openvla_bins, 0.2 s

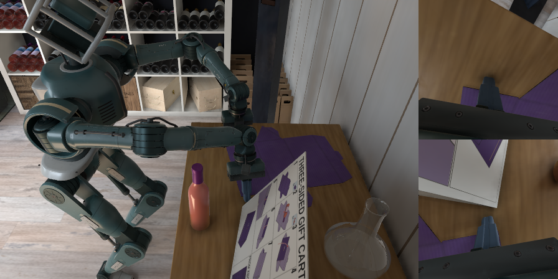R 121 185 1053, 8 95 31, -99 12 -12, 0. L 104 -8 1287, 0 76 65, 99 -11 12, 0. Base. Camera 834, -1 -77 -64

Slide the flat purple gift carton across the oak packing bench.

128 131 130 128 128 128 0 128 130 130 128 128 128 0 128 128 128
